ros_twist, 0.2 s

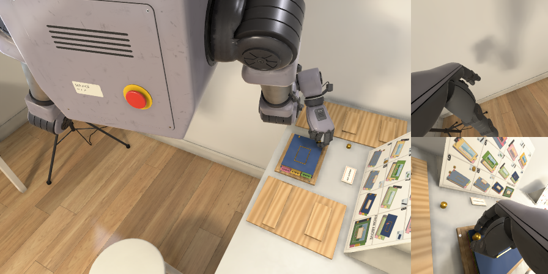R 425 -406 785, 0 0 -100, -81 -58 0, 22, tips 15 29 125, 22 66 126, 5 65 126, -11 40 62, -27 39 55. L 487 386 893, 0 0 -100, -100 0 0, 96, tips 15 12 123, 26 -105 124, 5 -106 125, -16 -106 122, -40 -102 103. Base. Camera -405 -270 1619, 65 23 -73, 28 -96 -5

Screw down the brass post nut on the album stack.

right_twist: {linear: {x: -0.002, y: 0.004, z: 0.001}, angular: {x: 0.00, y: 0.01, z: 1.67}}
right_gripper: {position: 0.021}
right_thumb: {thumb_x: 0.000, thumb_y: 0.000, thumb_z: 0.000}
right_index: {index_x: 0.000, index_y: 0.000, index_z: 0.000}
right_middle: {middle_x: 0.000, middle_y: 0.000, middle_z: 0.000}
right_ring: {ring_x: 0.001, ring_y: 0.002, ring_z: 0.007}
right_little: {little_x: 0.000, little_y: -0.001, little_z: 0.008}
left_twist: {linear: {x: 0.000, y: 0.000, z: 0.000}, angular: {x: 0.00, y: 0.00, z: 0.00}}
left_gripper: {position: 0.096}
left_thumb: {thumb_x: 0.000, thumb_y: 0.000, thumb_z: 0.000}
left_index: {index_x: 0.000, index_y: 0.000, index_z: 0.000}
left_middle: {middle_x: 0.000, middle_y: 0.000, middle_z: 0.000}
left_ring: {ring_x: 0.000, ring_y: 0.000, ring_z: 0.000}
left_little: {little_x: 0.000, little_y: 0.000, little_z: 0.000}
cmd_vel: {linear: {x: 0.000, y: 0.000}, angular: {z: 0.00}}
